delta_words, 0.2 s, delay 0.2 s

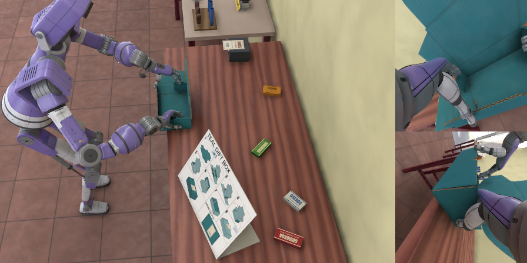R -116 1589 1284, 70 71 4, 3 -8 100, 5, tips 15 40 123, 21 59 124, 4 61 125, -12 64 122. L -177 1535 1512, 11 99 3, -98 11 -18, 96, tips 15 24 118, 21 -102 125, 5 -104 127, -13 -107 121. Base. Camera 2399, -1 79 62, 100 2 0

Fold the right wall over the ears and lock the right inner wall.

R down 2 away 1 tipright 1 close 5t500500500m500501500 L left 3 up 12 away 2 tipleft 1t500499501i500500500m499501500r500500500
